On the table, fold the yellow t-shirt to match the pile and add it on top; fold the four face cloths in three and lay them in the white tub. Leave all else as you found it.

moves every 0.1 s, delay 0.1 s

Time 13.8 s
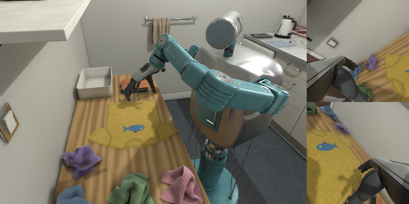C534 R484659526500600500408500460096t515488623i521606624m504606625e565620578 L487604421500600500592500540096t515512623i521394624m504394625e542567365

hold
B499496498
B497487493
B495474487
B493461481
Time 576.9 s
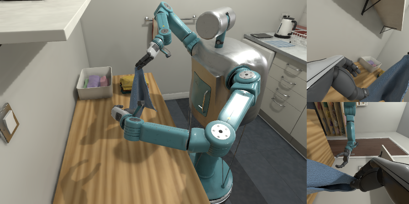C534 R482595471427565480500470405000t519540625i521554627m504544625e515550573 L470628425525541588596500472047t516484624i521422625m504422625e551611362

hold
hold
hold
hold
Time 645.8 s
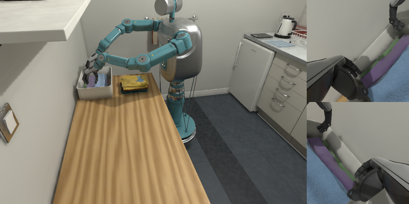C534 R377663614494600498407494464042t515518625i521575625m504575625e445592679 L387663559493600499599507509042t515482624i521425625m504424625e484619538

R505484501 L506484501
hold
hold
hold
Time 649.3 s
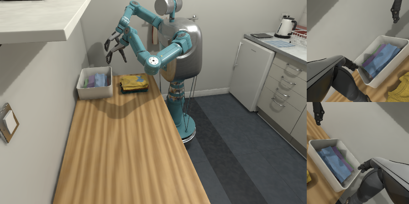C534 R420627631500600500407500463096t515487623i521606624m504606625e458562710 L437627565500600500599500511096t515512623i521398626m504394626e498613514

hold
hold
hold
hold
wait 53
done
